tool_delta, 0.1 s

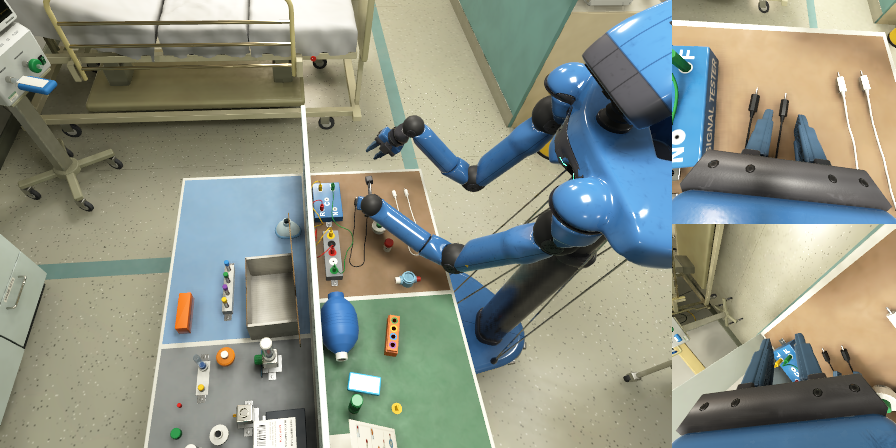R 195 1168 1114, -51 83 23, 74 56 -38, 32. L 185 1289 956, 7 79 61, 99 0 -12, 32. Base. Camera 1338, 4 83 55, 100 -4 0

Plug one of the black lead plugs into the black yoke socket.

R500500500 L501500524500500500500 B500500500
